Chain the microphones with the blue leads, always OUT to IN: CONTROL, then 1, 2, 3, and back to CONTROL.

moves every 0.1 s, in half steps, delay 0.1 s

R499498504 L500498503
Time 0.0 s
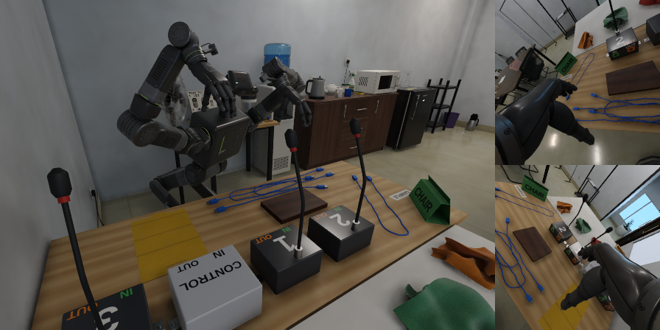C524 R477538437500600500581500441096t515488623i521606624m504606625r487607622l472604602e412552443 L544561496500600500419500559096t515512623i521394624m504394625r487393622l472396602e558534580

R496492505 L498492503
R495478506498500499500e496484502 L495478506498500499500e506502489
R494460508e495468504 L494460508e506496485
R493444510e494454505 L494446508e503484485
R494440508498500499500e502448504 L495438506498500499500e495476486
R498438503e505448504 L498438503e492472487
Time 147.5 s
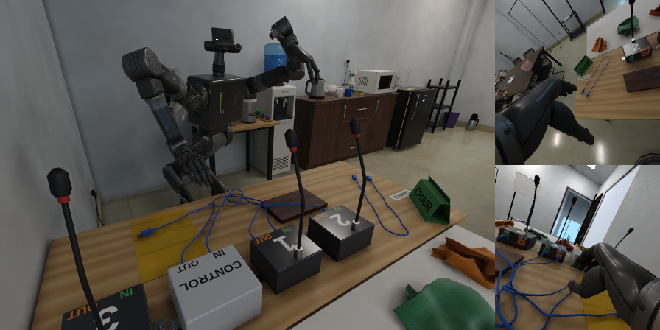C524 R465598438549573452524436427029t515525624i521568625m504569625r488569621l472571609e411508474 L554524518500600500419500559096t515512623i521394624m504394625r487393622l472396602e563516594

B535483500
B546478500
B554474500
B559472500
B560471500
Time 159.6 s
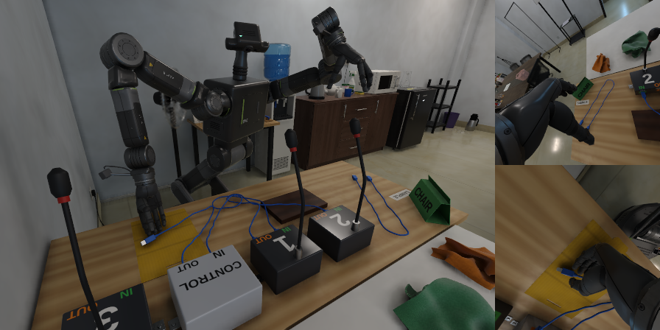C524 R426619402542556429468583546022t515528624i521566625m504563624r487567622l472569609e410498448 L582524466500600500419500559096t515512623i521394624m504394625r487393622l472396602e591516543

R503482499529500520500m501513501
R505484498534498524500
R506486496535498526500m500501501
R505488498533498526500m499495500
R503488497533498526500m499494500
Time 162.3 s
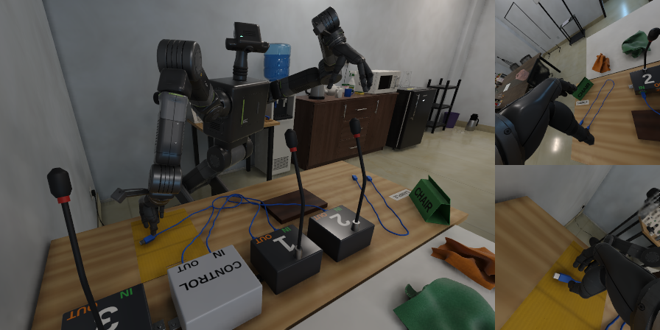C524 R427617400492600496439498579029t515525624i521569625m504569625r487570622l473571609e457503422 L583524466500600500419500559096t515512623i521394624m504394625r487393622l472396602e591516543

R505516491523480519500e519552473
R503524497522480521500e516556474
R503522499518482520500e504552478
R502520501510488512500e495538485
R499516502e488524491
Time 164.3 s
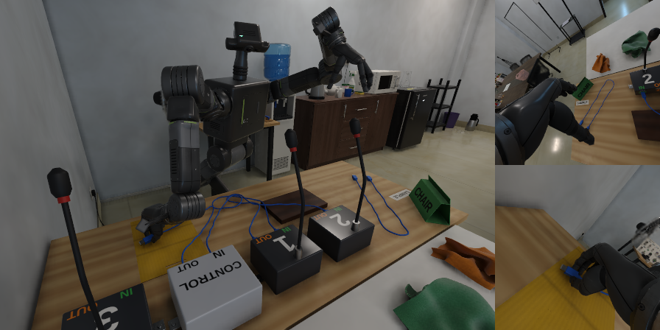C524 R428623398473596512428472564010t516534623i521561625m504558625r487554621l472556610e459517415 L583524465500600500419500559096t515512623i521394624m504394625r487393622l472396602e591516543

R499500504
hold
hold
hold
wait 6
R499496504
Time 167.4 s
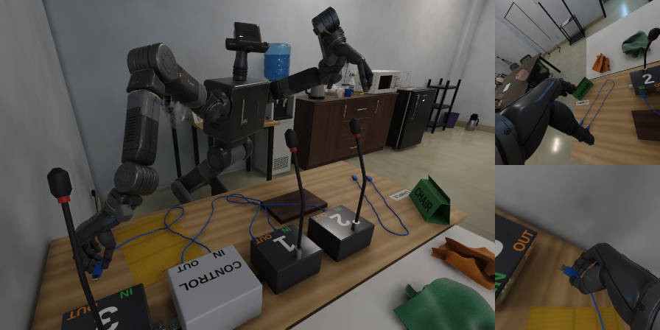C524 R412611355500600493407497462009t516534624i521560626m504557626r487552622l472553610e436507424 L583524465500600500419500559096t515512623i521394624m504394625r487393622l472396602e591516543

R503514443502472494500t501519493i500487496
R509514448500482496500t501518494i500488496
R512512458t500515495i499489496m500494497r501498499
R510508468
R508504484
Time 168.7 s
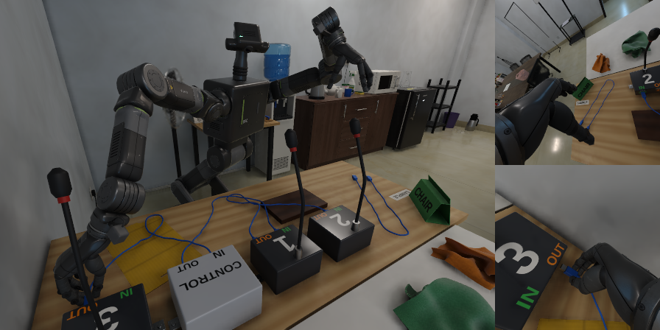C524 R415616342504600493413500450009t516534624i521560626m504556626r488552622l472552610e431518421 L583524465500600500419500559096t515512623i521394624m504394625r487393622l472396602e591516543

hold
hold
R500494496501496498500
R502494488501492496500
R503494486
R504494491
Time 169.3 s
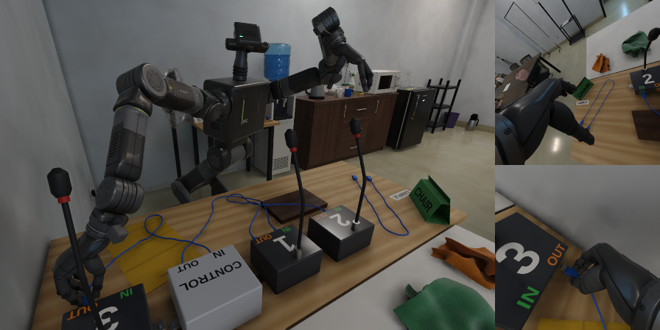C524 R415615341506600494415502447009t516534624i521560626m504556626r488552622l472552610e429520421 L583524466500600500419500559096t515512623i521394624m504394625r487393622l472396602e591516543

R505496493
R507496494
R505498493
R504496495
Rt501516495
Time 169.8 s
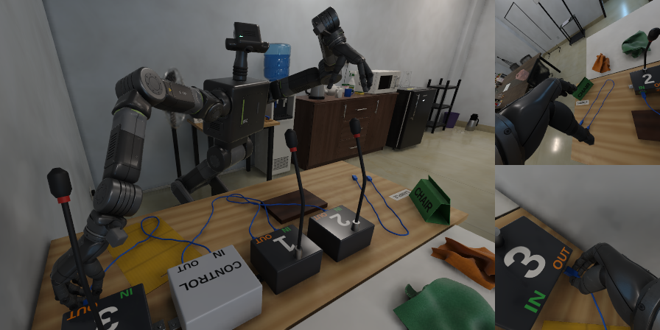C524 R416615339506600495415502447009t516534624i520560626m504556626r488552622l472552610e429522420 L583524466500600500419500559096t515512623i521394624m504394625r487393622l472396602e591516543

Rt501518494i500488496m501493497
R503496499t501520493i500487496
Rt502521493
Ri499486495
R508496497t503531486i499480492m501489495
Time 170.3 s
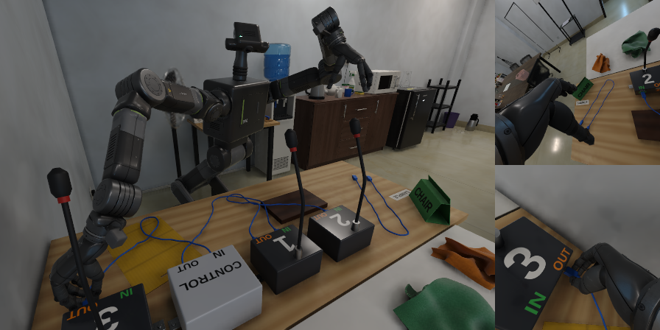C524 R416615339506600495415502447009t516534624i521560626m504557626r488552622l472552610e429522420 L582524466500600500419500559096t515512623i521394624m504394625r487393622l472396602e591516543

R512494492t505540479i498475489m501486493
R516494487499498497500t505540478
R518494486r500497499l500499500
R524492483495496496500t505540478i496474488m501485493
R527492480
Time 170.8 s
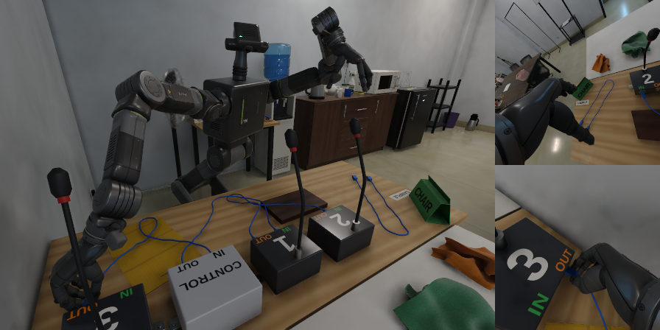C524 R416615338506600495415503447008t515536624i523560626m504557626r487552622l472552610e429524420 L582524466501600500419500559096t515512623i521394624m504394625r487393622l472396602e591516543

R530492477
R533492474494496493500
R533490474
hold
R530492477
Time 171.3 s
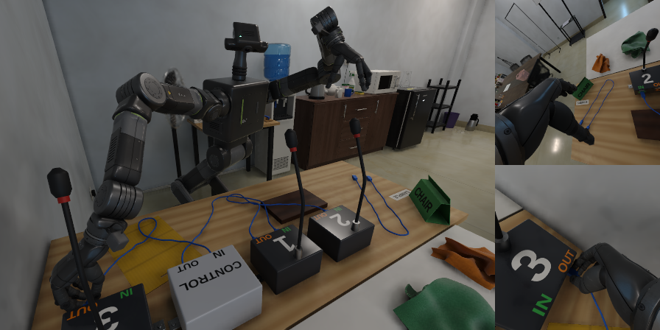C524 R417615337506600495415502447008t516536624i523560626m504557626r487552622l472551610e430525419 L582524466501600500419501559096t515512623i521394624m504394625r487393622l472396602e591516542

hold
hold
R524492481495496496500
R518492487
R511494494497498497500
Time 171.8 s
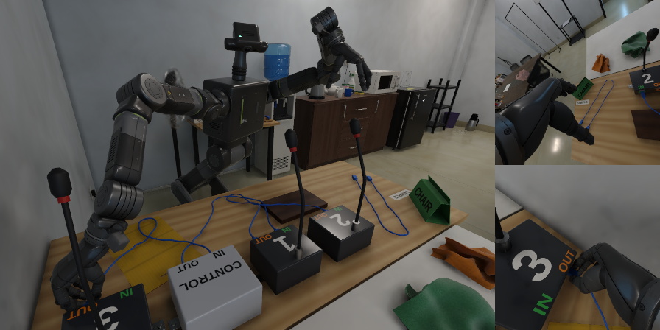C524 R417615337505600496415502447008t516536624i522560626m504557626r487551622l472551610e430525419 L582524466501600500419501559096t515512623i521394624m504394625r487393622l472396602e591516542

R506494500
R500494504499498497500
R497494507498498499500
hold
R500496506
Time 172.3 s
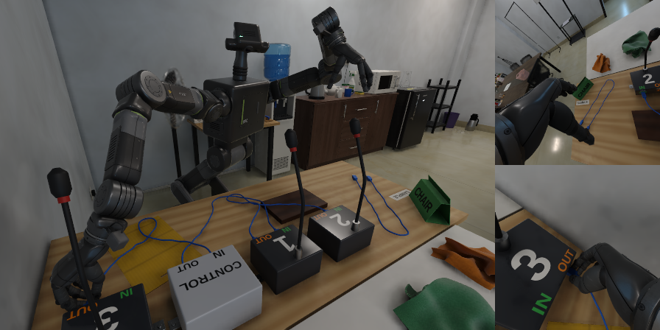C524 R417615337506600495415502447008t517536624i523561627m505556626r487551622l472551610e430523420 L583524466500600500419500558096t515512623i521394624m504394625r487393622l472396602e591516543

hold
hold
R500496504t503539479i496473488r500498500
Rt501529487i497481492m499491495r500503500l499504500
R499496504t498507497i498496497m499503498r500512500l499510500
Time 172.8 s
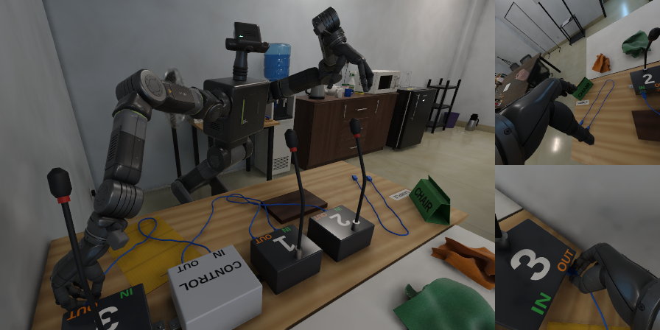C524 R417615337506600495415502447008t518536624i523561627m506556626r487551622l472551609e430522420 L583524465500600500419500559096t515512623i521394624m504394625r487393622l472396602e591516543

Rt497491500i499507499m499510499r500516500l499517500
R498494506t497488500i499508499m499512499r501511499l501514500
R498492506t497488500i499507499m499510500r500508500
R497478507t499494500i499503500m500504500l501504500
R494462515t500499500
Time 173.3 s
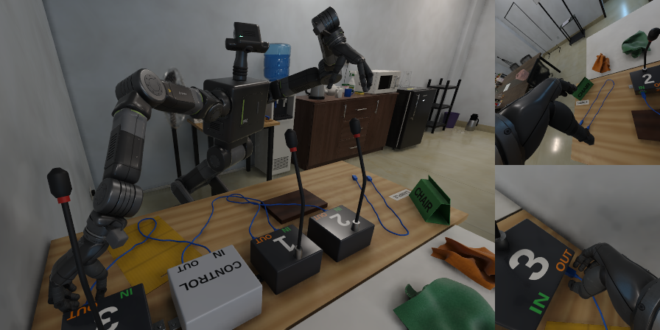C524 R417615338506600495415502447030t515524624i521569625m504569625r488568622l472569609e429522420 L582524466500600500419500559096t515512623i521394624m504394625r487393622l472396602e591516543

R491438529r500501500
R488424542i500499500
R481420559
R480432569
R479450571
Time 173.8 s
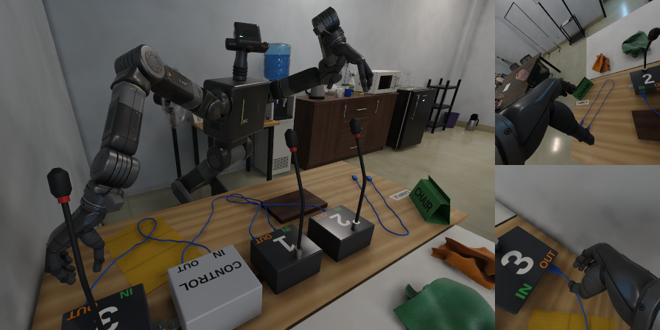C524 R413599348506600494415502447030t515524624i521569625m504569625r487569622l472571610e429504429 L583524466500600500419500559096t515512623i521394624m504394625r487393622l472396602e591516543

R484466563
R487480551
R492486538
R496492522
R498494510
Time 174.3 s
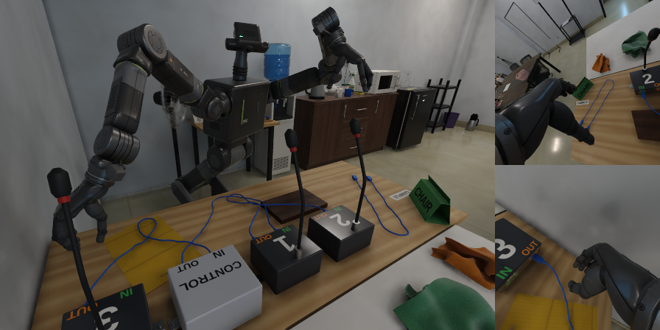C524 R411594359506600495415502447030t515524624i521569625m504569625r487569622l472571610e429495436 L582524466500600500419500559096t515512623i521394624m504394625r487393622l472396602e591516543

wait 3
R501498503
hold
R505502508503500499500
R510510519507498498500
R518518531510494497500e476508508
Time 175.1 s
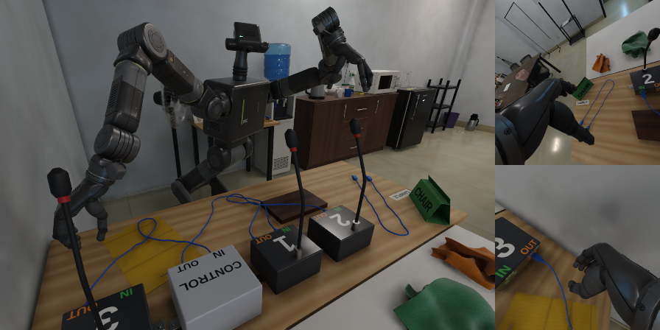C524 R411594360506600496415503447030t515524624i521569625m504569625r487569622l472571610e429494436 L583524466500600500419500559096t515512623i521394624m504394625r487393622l472396602e591516543

R527524541512488496500e459512512
R539528549515484495500e446518518
R551530556515480495500e443522519
R564528557515474495500e440530522
R575522555512470496500e438538521
